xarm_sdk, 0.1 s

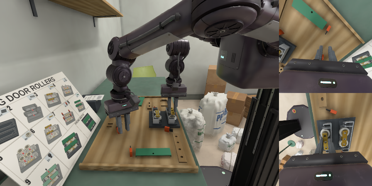R 354 2 893, 0 0 -100, 100 1 0, 15. L 559 175 903, 0 0 -100, 82 57 0, 18. Base. Camera 459 624 1221, 7 -93 -36, -100 -7 -4
right.set_servo_cartesian([353.9, 2.1, 892.7, -179.9, 0.0, 90.5])
right.set_gripper_position(120)
left.set_servo_cartesian([559.2, 175.1, 903.4, -179.9, 0.1, 125.0])
left.set_gripper_position(143)
base.move(0.0, 0.0, 0.0)

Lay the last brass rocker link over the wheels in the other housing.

right.set_servo_cartesian([353.6, 2.3, 890.1, -179.9, 0.0, 90.5])
right.set_gripper_position(0)
left.set_servo_cartesian([559.3, 175.0, 903.4, -179.9, 0.0, 125.0])
